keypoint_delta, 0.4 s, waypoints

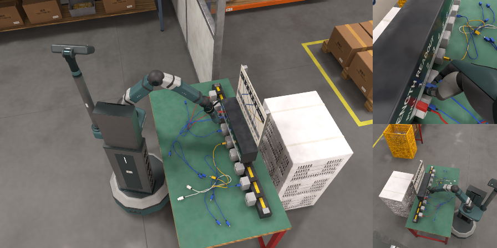R 205 1718 1359, 44 68 59, 15 59 -80, 0, tips 17 37 124, 16 59 125, 6 45 62. Base. Camera 1874, -2 80 60, 100 2 0

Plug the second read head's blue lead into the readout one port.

R511499507501503496500497503t504532484i507466481m500500500 B500500500
